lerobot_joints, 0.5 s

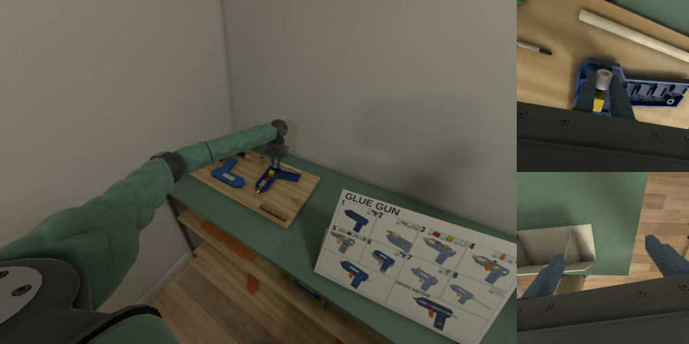R joints 102 81 -89 110 -84 100 -150, 645 -560 1167, 0 0 -100, 0 -100 0, 110. L joints 64 32 -68 76 67 -91 30, 923 214 850, 0 0 -100, -15 -99 0, 19. Torso joints 712. Base. Head 20 40. Camera 143 25 1480, 71 26 -65, 34 -94 -1
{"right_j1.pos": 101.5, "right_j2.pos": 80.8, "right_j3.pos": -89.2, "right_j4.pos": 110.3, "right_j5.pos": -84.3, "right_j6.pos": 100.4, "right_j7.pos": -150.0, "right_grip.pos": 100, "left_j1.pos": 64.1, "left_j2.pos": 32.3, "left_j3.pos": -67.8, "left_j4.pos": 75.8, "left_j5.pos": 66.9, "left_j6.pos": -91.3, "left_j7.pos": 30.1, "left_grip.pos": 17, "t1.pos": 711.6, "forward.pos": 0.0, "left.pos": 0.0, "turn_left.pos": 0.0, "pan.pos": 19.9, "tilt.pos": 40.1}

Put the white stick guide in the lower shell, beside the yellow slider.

{"right_j1.pos": 101.5, "right_j2.pos": 80.8, "right_j3.pos": -89.2, "right_j4.pos": 110.3, "right_j5.pos": -84.3, "right_j6.pos": 100.4, "right_j7.pos": -150.0, "right_grip.pos": 100, "left_j1.pos": 63.4, "left_j2.pos": 32.1, "left_j3.pos": -67.9, "left_j4.pos": 75.2, "left_j5.pos": 66.4, "left_j6.pos": -90.6, "left_j7.pos": 30.4, "left_grip.pos": 12, "t1.pos": 711.6, "forward.pos": 0.0, "left.pos": 0.0, "turn_left.pos": 0.0, "pan.pos": 19.9, "tilt.pos": 40.1}
